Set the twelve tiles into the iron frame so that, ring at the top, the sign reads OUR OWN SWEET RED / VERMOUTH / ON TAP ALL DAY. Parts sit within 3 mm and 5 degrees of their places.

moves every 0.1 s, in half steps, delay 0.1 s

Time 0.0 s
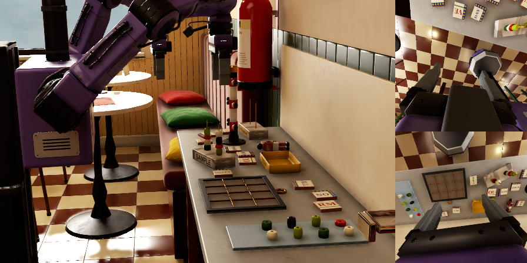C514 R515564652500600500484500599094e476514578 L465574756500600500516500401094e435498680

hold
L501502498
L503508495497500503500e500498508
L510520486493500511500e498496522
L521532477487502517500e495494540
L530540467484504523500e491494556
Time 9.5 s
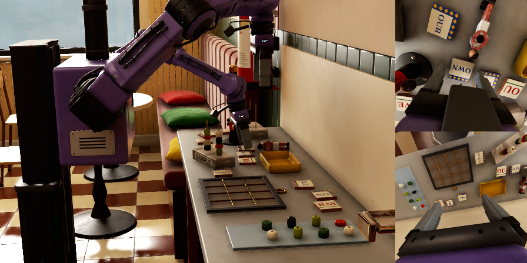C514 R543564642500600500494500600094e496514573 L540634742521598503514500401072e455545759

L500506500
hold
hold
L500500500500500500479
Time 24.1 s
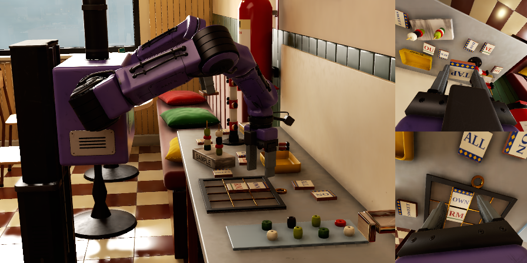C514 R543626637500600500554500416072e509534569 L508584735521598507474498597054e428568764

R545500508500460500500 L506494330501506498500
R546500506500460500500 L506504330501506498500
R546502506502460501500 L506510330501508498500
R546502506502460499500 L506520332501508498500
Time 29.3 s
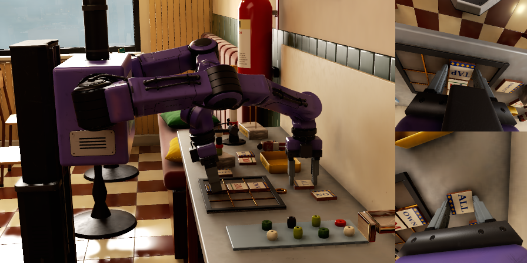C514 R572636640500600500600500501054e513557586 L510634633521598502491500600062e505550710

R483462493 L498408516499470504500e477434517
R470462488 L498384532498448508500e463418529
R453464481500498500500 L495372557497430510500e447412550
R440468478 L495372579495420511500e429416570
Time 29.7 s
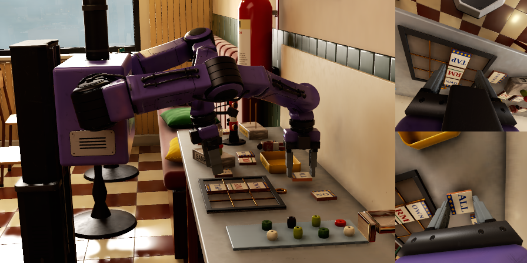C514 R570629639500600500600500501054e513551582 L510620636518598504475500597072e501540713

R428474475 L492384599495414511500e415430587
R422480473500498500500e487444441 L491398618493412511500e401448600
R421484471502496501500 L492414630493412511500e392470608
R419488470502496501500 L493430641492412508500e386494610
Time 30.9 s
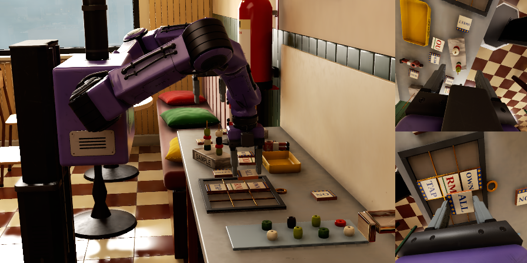C514 R530623625504600504600496507054e505529553 L508587704501600496403500474072e446547762

R431512473503498497500 L499562645493412496500e420636504
R440512478505498497500 L500578639493412494500
R451516481 L499596628496410493500
R464518486502498501500 L500612616498410491500
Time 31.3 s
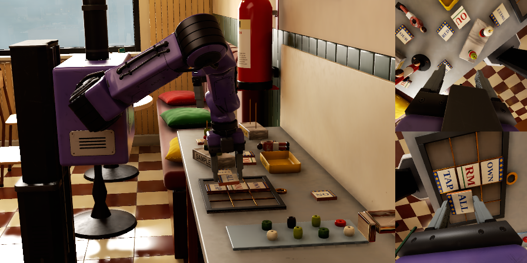C514 R517625620506600506600494508054e502527546 L509597730508599491430499429072e431571764

R478522490 L499622595498412491500e439596463
R488524497 L501628573498418491500e449588459
R496524499 L500618546500430492500e459574460
R498518499 L499600527502448494500e469554467
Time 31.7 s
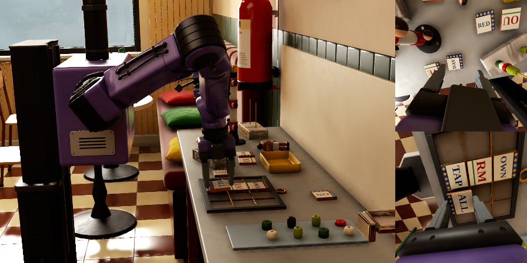C514 R512629619505600507599494509054e502528545 L509617747517598495476499403072e420588758

R501510498 L499570512501466496500
hold
hold
hold
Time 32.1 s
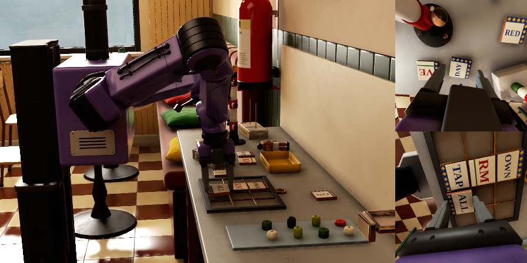C514 R512632619505600507599494509054e503529546 L509631751520598500501499400072e416596754

R500500500 L500502500
hold
R500504500 L500510500
R500512500 L500522500
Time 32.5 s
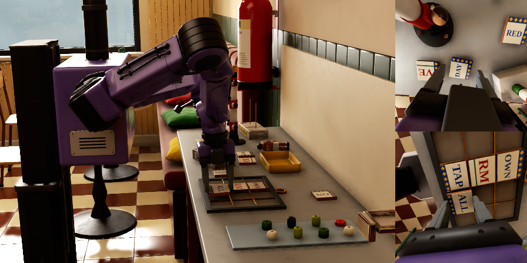C514 R512632619505600507599494509054e503529546 L509631751520598500501500400072e416596754

R500516500 L500530500
R500512500 L500526500
R499504498 L500514500
R495500495
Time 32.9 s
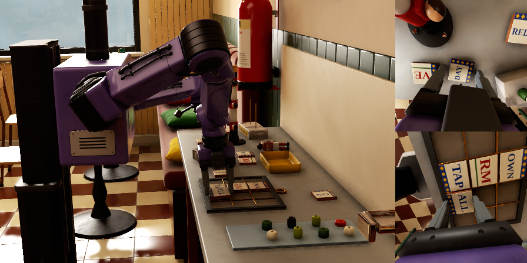C514 R512634619505600507599494509054e503530547 L509636751520598500501500400072e416597753

R495502495498500501500 L500500500501502498479
R499508498490500508500
R501512502487500511500
R501510502489502510500 L500500500500500500495
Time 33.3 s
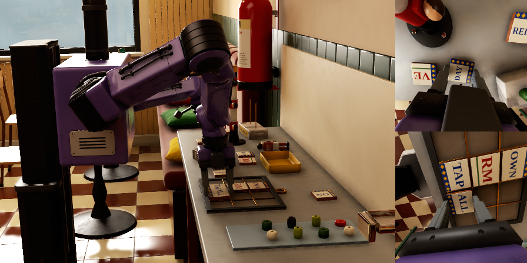C514 R512635618503600504600497509054e504530548 L509636751521598500500500400054e415598752

hold
hold
hold
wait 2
R500500500500500500510
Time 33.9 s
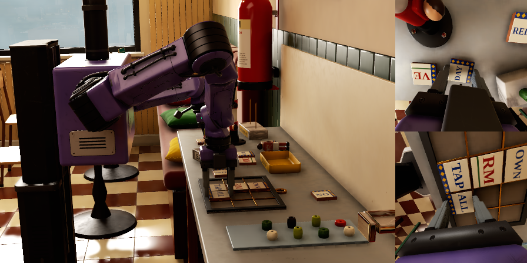C514 R512636618500600500600500508054e505531551 L509636751521598500501500400054e415598752

R500500500500500500508
hold
hold
R500492500 L500494500e502504499
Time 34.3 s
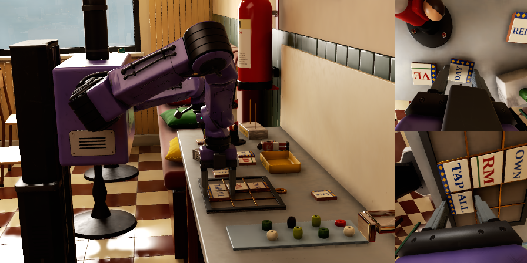C514 R512636618500600500600500508062e505531551 L509636751521598500501500400054e415598752

R498480499 L500482500e503498503
R501470498500500500510 L508464492500502500500e513486512
R501468498 L523450477502506501500e530466527
R502468494 L548444451500516500500e555442542
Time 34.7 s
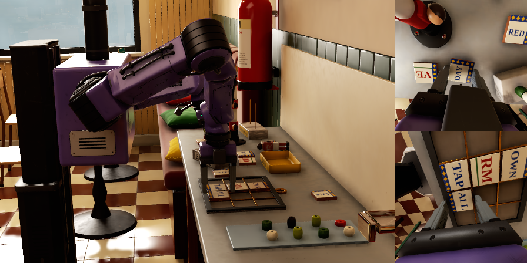C514 R512632618500600500600500508072e504529550 L510632750521598500500500400054e416597753

R505466491 L573448422500526500500e581392559
R508462486 L588454402500532500500e606336561
R511462480 L590464389500536500500
R514462473 L584472386498538499500
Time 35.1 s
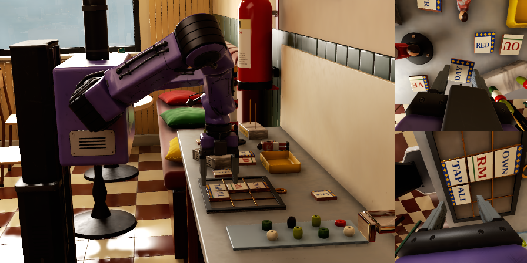C514 R513626617500600500600500508072e501527547 L523624736520598498485501401054e429580762

R519462461 L582476379499540498500e636310472
R523464454 L581480368499540498500e641354447
R526468449 L576484355499542498500
R529472446 L568488346499544498500
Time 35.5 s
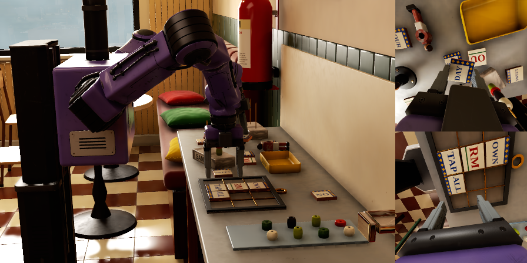C514 R516619610500600501600500508072e497524539 L537620715518598494462501408054e453545760

R530476444 L555490343499544496500
R530478444 L541494339501544496500e604468420
R528482441498500499500 L525496337501542496500e595480418
R530484442 L511498335501544498500e585486415
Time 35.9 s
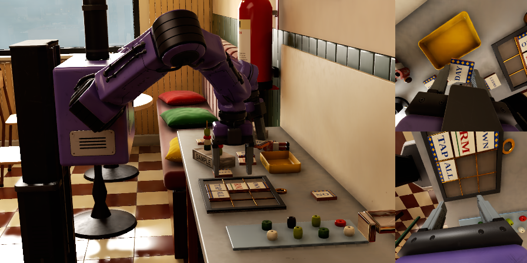C514 R521615600500600501600500508072e491524531 L545618687517598490439503421054e475533745

R530488442 L496500337501544498500e576488411
R530490442 L481502338502544499500e568492408
R531490440 L468506340502542499500e560494406
R531492440 L456508341502542499500e553496404
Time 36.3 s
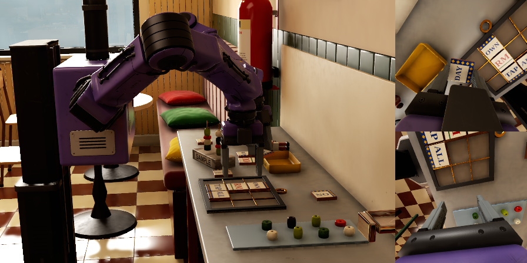C514 R526613589500600500600500508072e486525524 L544619659515598488420504440054e489531729

R531494440 L444508346502542499500e547500403
R530494442 L432510351502544499500e538502403
R530494442 L422514357502544499500e533504401
R530496442 L415518361502542501500e527508398
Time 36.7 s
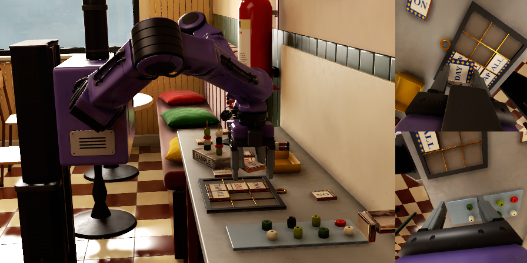C514 R532612579500600500600500508072e481527519 L534620632512598487408506462054e497530711

R529496446 L413520369504540501500e522512396
R526498449 L416526382504536501500e516516403
R523498454 L427532408502530501500
R521498460 L447534436500520500500
